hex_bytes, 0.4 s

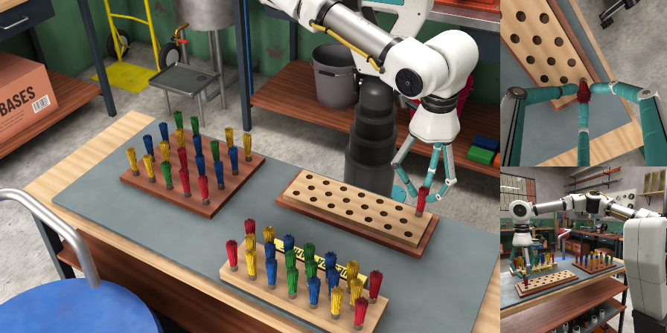R 299 709 766, 2 100 0, 100 -2 -5, 19, tips 0 -15 198, 14 8 198, -15 8 198. Base. Camera 1659, -4 63 77, 100 6 0

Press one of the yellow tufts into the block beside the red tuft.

869748641800800800D9F8007D080D81381080A7EA81680E800800800
